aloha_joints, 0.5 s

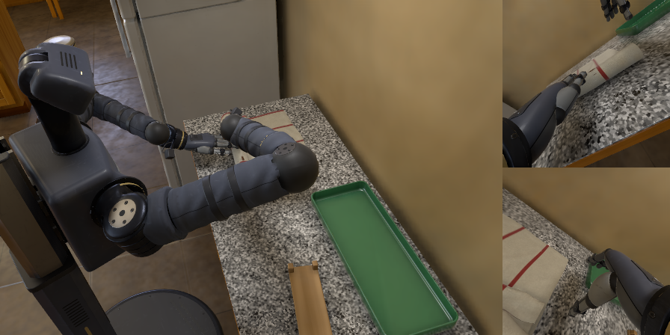R joints 112 34 -114 121 -124 88 -66, 530 -153 902, 15 -7 -99, 89 -42 17, 96, tips 15 -11 123, 21 102 125, 4 104 125, -13 105 122, -28 103 103. L joints 54 58 -81 134 12 -53 71, 457 101 796, 27 -22 -94, -86 39 -34, 30, tips 55 -104 75, 27 -143 97, 4 -154 102, -17 -146 96, -39 -122 86. Torso joints 575. Base. Camera -79 -853 1723, 43 62 -66, 78 -63 -8
[0.934, 1.004, -1.408, 2.342, 0.203, -0.927, 1.231, 0.31, 0.055, -0.104, 0.075, 0.027, -0.143, 0.097, 0.004, -0.154, 0.102, -0.017, -0.146, 0.096, -0.039, -0.122, 0.086, 1.951, 0.601, -1.997, 2.105, -2.168, 1.540, -1.143, 1.00, 0.015, -0.011, 0.123, 0.021, 0.102, 0.125, 0.004, 0.104, 0.125, -0.013, 0.105, 0.122, -0.028, 0.103, 0.103, 0.575, 0.000, 0.000, 0.000]

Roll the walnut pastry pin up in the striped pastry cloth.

[1.024, 0.782, -1.392, 2.037, 0.348, -0.876, 1.122, 0.31, 0.056, -0.104, 0.074, 0.027, -0.143, 0.097, 0.004, -0.156, 0.099, -0.018, -0.145, 0.097, -0.041, -0.124, 0.084, 1.950, 0.600, -1.997, 2.101, -2.167, 1.538, -1.146, 1.00, 0.015, -0.011, 0.123, 0.021, 0.103, 0.125, 0.004, 0.104, 0.125, -0.013, 0.105, 0.122, -0.028, 0.103, 0.103, 0.575, 0.000, 0.000, 0.000]
